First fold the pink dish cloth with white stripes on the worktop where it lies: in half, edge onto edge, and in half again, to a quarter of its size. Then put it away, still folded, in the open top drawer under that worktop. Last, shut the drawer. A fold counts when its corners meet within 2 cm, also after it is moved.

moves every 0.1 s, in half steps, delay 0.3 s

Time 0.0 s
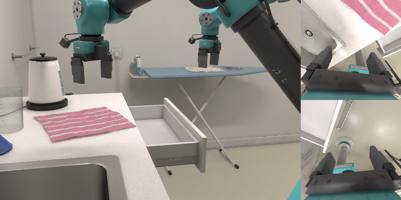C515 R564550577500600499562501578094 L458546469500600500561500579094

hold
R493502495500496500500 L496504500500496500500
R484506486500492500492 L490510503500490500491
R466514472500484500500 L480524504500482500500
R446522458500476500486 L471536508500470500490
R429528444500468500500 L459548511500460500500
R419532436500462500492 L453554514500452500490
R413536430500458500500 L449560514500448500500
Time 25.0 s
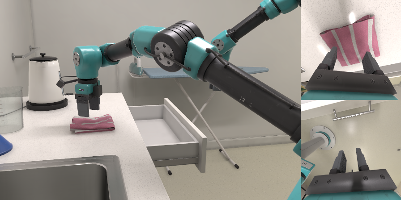C515 R573577581487599498481500598030 L446585512500600502519498598069

L502500500500496500500
hold
hold
L494500503502490502496
L489500507506476503484
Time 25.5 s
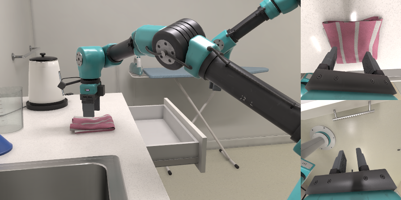C515 R573577581487599498481500598030 L447585512500600500507500600069

L479502513511458507500
L472504518513442510482
L466506520516432512500
L465504523518428514482
L465504523518428514500
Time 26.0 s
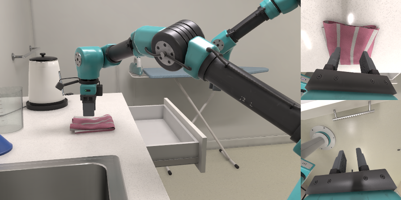C515 R573577581487599498481500598030 L444585514496600505483494598049

L467504522518428512482
L466504520516428512500
L466504520516430512489
L466508520516438512500
L472514518513450510500
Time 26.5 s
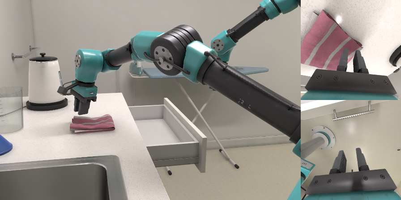C515 R573577581487599498481500598030 L435586519478597511427476564014

L477522513507468505500
L483528506502484504500
L486530504
L488528501
L492524501
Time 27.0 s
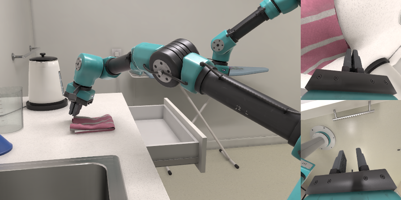C515 R573577581487599498481500598030 L427591524465593508409464522004

L496516500
L498508500
L500510500
hold
L500508500
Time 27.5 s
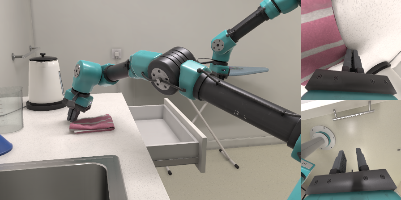C515 R573577581487599498481500598030 L425596524465593508409464521004

L500504500
L500498500
L500484500
L502470498500500498506
L507466495501498496500
L515470492499496492516
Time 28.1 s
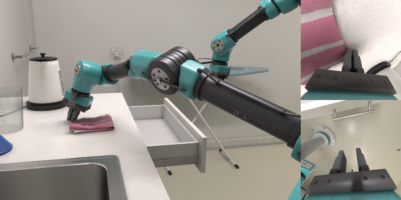C515 R573577581487599498481500598030 L425596524465593508409464522004

L527476489498494486500
L536486485498492482520
L542490481498490480500
L546496480497490478523
L548496478495490476500
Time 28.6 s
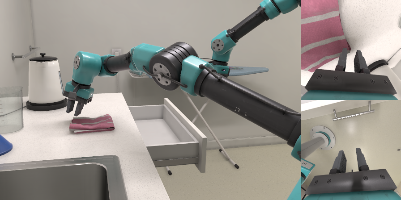C515 R573577581487599498481500598030 L429588523471595507407470519022

L546498480495490476518
L540496483498490480500
L534496484498492482507
L525498487498494486500
L515500492499496492500
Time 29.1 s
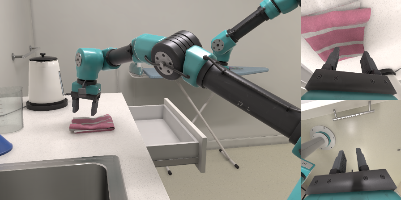C515 R573577581487599498481500598030 L441587517490599502401490511063

L508500497
hold
L500500500
hold
hold
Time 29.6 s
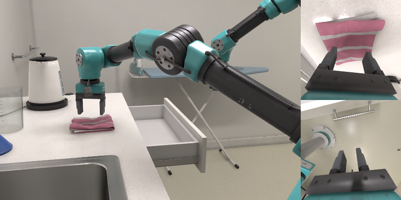C515 R573577581487599498481500598030 L447586515500600500400500506070

L500508500
L500518500
L500530500
L500538500
L500538500
L500534500
L500524500
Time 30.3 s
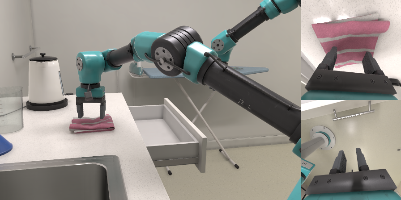C515 R573577581487599498481500598030 L447591514500600500400500506070

L500514500500502500500
L500504502500508500500
L502504504500518500500
L507504509500534500500
L510504513500550500500
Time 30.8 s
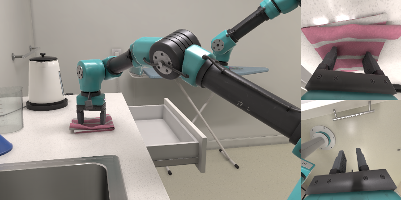C515 R573577581487599498481500598030 L447597515500600500400500507070

L512504517498562500500
L512504519498572500500
L515504520500576500500
L514504518500576498500
L514504518500576498500
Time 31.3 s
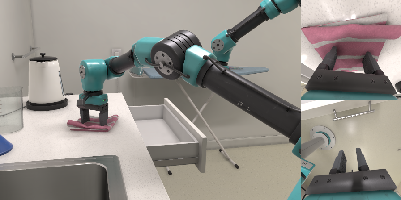C515 R573577581487599498481500598030 L449597518500600500412500547070

L512504519500574500500
L514504518500576500500
L515504520500576500500
L515504520500576500500
L514504518500576500500
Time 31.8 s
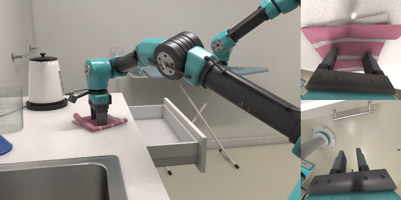C515 R573577581487599498481500598030 L452597522500600500464500593070

L512504519500576500500
L512504519498576500500
L515504520498576500500
L515504520500574500500
L514504518500574498500
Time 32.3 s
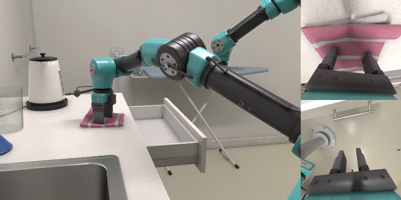C515 R573577581487599498481500598030 L456597528500600500533500594070

L512504517498570498500
L507504511500546500500
hold
L502504500
hold
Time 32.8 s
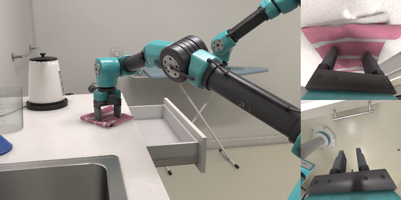C515 R573577581487599498481500598030 L459597532500600500584500555070

L502504502498504500500
L511504509498528500500
L520504514500552500500
L530504514500560500500
L538504513500554500500
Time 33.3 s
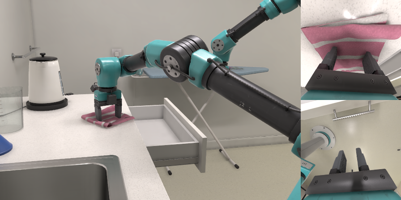C515 R573577581487599498481500598030 L460597533500600500587500549070

L542504511500544500500
L539504509500534500500
L529504506498524500500
L519502504498516500500
L510494501
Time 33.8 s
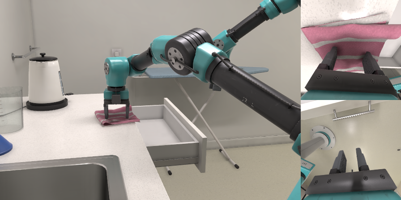C515 R573577581487599498481500598030 L468597536500600500600500504070

L504480501
L504462501500498504500
L510448503501498508500
L523450503500494516500
L533462506497490525495
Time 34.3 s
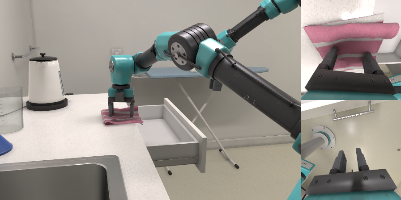C515 R573577581487599498481500598030 L472594537500600500600500495070

L546478510496486535500
L556492511497482541492
L560498513498482545500
L558502513496484547500
L552510512496486549500
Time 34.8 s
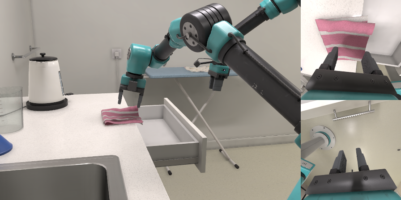C515 R573577581487599497481500598030 L481584539477597497597523504061

L544518511496488551500
L529528508495492553500
L521538505491496556500
L510540503490498552500
L506538503492500545500
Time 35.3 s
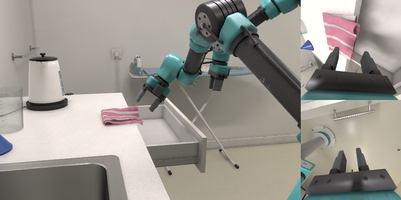C515 R573577581487599498480500598030 L495587542437577488576564513059

L502530502494500533500
L502518500497500521500
L500508498499500510500
hold
L500500500
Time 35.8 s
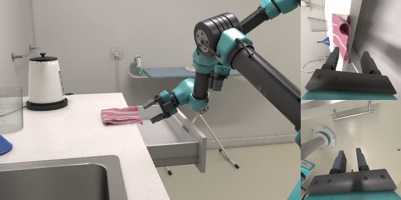C515 R573577581487599498481500598030 L497596542412545483544589509059

hold
L498500500
L490500497
L479500493498498500493
L464498488
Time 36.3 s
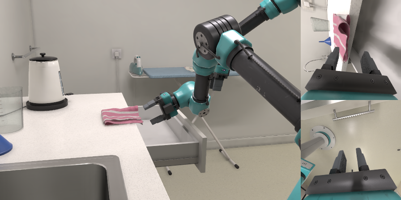C515 R573577581487599498481500598030 L498597542411542483541591509059

L454500486500498500500
L448500484
L450500486
L463498491
L479498495500500500476
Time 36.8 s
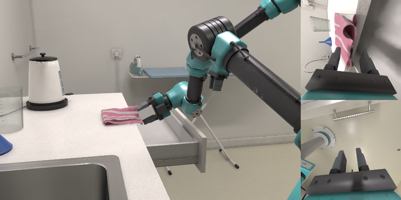C515 R573577581487599498481500598030 L489597539411542481541591509052

L494500499
L502502500500500500460
L508502503500500500468
L508500503500500500466
L508500501
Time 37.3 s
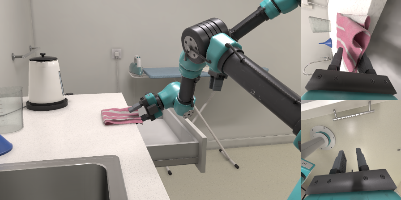C515 R573577581487599498481500598030 L482597538411542481541591509038

L508500501
hold
L502498500
L502492500500500498500
L502486502501500496500
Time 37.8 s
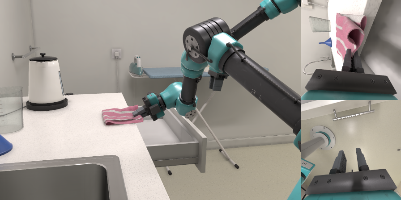C515 R573577581487599498481500598030 L484597538411542481541591509004

L502478502501500494500
L504472500501502490500
L504468500502502488500
L504466501503502490500
L502476502501500492500
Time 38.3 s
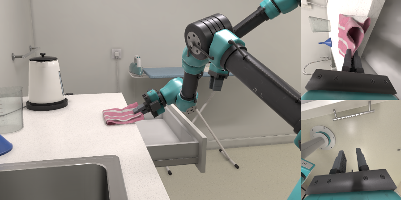C515 R573577581487599498481500598030 L485593538413546482545589509004

L502484500501500494500
hold
hold
L500500500
hold
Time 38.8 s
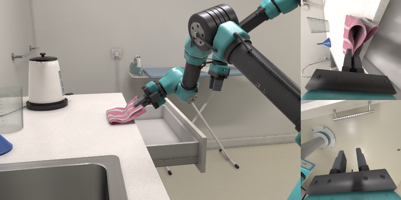C515 R573577581487599498481500598030 L485586538417553484552585510004

hold
L506496503500500498500
L517492504501500494500
L529486508503500490500
L540482511502500484500
L548482514503500479500
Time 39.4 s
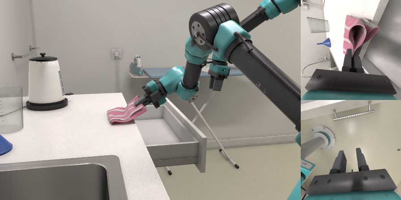C515 R573577581487599498481500598030 L487586539417554483553584510004

L550488514505500479500
L538504511503500479500
L519522506504500481500
L502544502504500483500
L492558499502500486500
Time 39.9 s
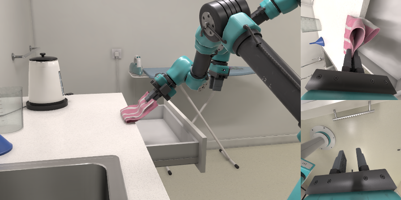C515 R573577581487599498481500598030 L498582542427567486566574513004

L486566498502500488500
L488564498502500488500
L496560499502500486500
L508554501504500483500
L521548505505502479500
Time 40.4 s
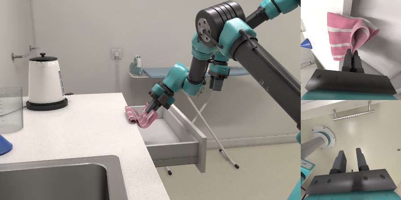C515 R573577581487599498481500598030 L498596542437577487575564515004

L529544506505502475500
L533542506506500469500
L535540506506500467500
L535540508506500467500
L535540508506500467500
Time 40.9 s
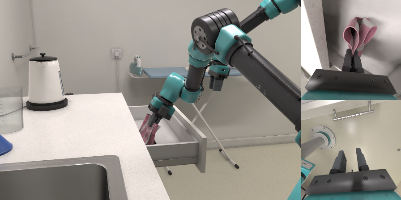C515 R573577581487599498481500598030 L502610543452587491586548517004

L533542506507500473500
L531540506503500479500
L527536505
L521532505501500496500
L514526502500500500500
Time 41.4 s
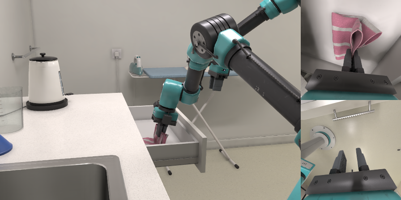C515 R573577581487599498481500598030 L511621545478597496596522519004

L510518501
L506510501500500502500
L502508502
hold
L500500500500500500500
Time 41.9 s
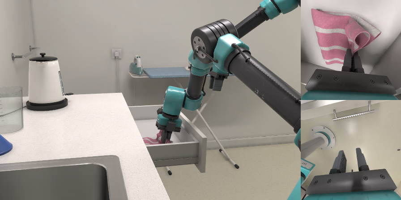C515 R573577581487599498481500598030 L516628546480598496596520519004

hold
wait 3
L500500500500500500514
L500498500500500500532
L500496500
L500494500500500498522
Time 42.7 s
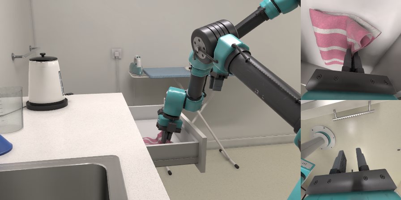C515 R573577581487599498481500598030 L516629546479598496596521519004

L500492500
L502488500502500498514
L504478501501500496500
L504468501501500494514
L502454500501500492500
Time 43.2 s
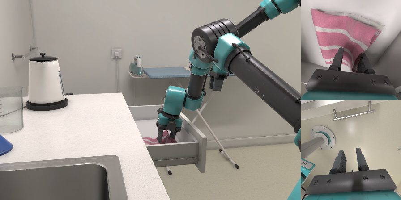C515 R573577581487599498481500598030 L516627546480598496596520519044

L502440498501500490516
L500426500502500488500
R500502500 L498414500502500488515
R498516500498500502500 L498406496502500488500
R498536500 L499402492502498488511
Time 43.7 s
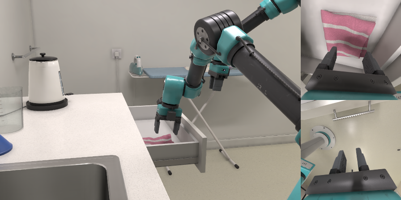C515 R573577581487599498481500598030 L517615546487599497597513519074

R496568499500500502500 L497408476501494490500
R494596499500500504500 L499416458501490492500
R490622497499500506500 L502426433501484494500
R487632496499500508500 L505432411500478496500
R477624495499500506500 L503438399500474498500
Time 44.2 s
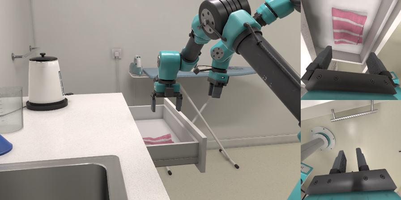C515 R573588580485599497480500598030 L516589542498600500597502522094

R465610492499500504500 L503440393500474500500
R454584490 L502448403498476500500
R452562490500500502500 L504456417498478500500
R463538493 L503470441498484500500
R475522495 L501480462500490500500
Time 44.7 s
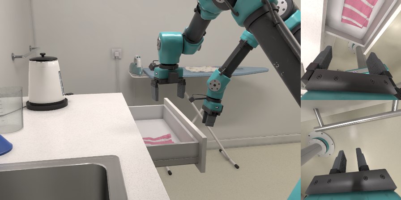C515 R566621579480598495481501598030 L517571517500600501590500543094

R488510498 L502492482
hold
hold
hold
L498508512500504500496
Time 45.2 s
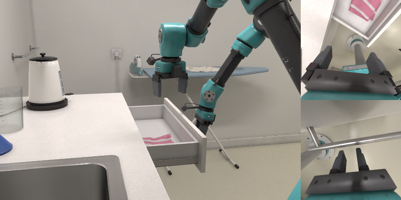C515 R558629578480598496481500598030 L517565505500600501585500552094

L497520527500506500485
L496538545498512500500
L494552563500518500479
L492566584500522500500
L491572592500524500479
L492580594500526500500
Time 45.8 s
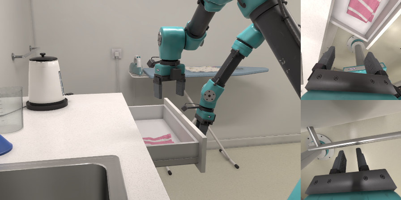C515 R559629578480598496481500598030 L517569510500600500588500547079

L491582590502524500486
L492586578502520500500
L494590561500514502500
L497594543500508502500
L500600530
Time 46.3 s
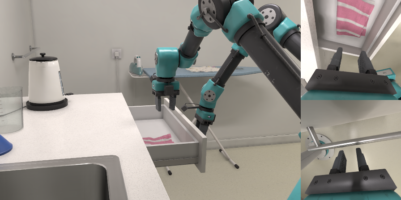C515 R559629578480598496481500598030 L515589534500600500596500527040

L499598520502502500500
L500592514
L499578510
L501564508
L500546504
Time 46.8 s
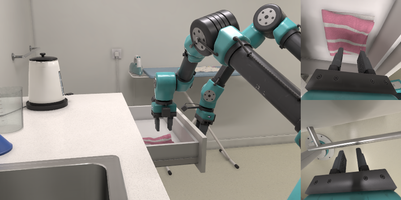C515 R559629578480598496481500598030 L514616546500600500598500519040

L500530500
L498516500
L500512500
hold
hold
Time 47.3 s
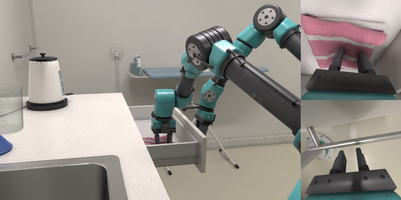C515 R559629578480598496481500598030 L514631547500600500598500519040

L495504505
L487504512
L476504521
L468504530
L460504537
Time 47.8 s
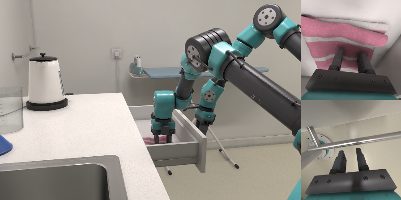C515 R559629578480598496481500598030 L513632548500600500598500519040

L455504542
L457504540
L462504535
L473504524
L484504514
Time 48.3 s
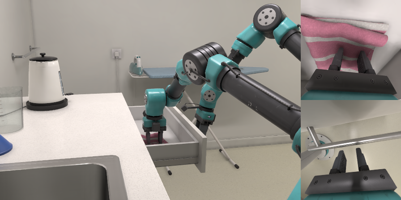C515 R559629578480598496481500598030 L504633557500600500598500519040

L493498507
L498492502
L502482498
L507474491500500500490
L516474480500500500489
